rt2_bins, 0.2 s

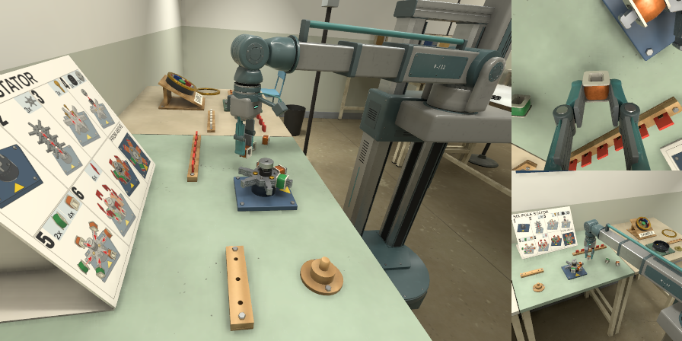R 220 -714 917, 0 0 -100, 78 -62 0, 25. Camera 885 -799 1204, -87 16 -47, 14 99 7

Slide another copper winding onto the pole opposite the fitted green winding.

0 157 111 126 128 129 141 254
